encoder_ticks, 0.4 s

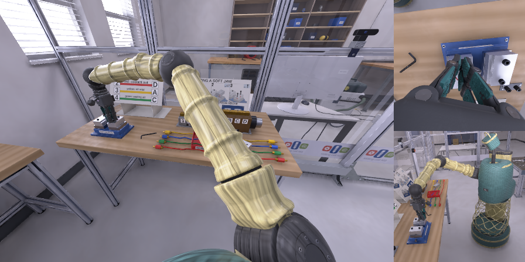R joints 122 15 44 59 135 80 100, 956 -143 113, 0 0 -100, 96 28 0, 7. Torso joints 415. Base. Head -42 34. Camera 116 -60 482, 62 -56 -56, -67 -74 0
3432,2218,2546,2717,3589,2953,3189,7,415,0,0,2048,1570,2435

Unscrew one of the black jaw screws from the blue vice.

3403,2244,2622,2716,3520,2982,2654,0,415,0,0,2048,1570,2434
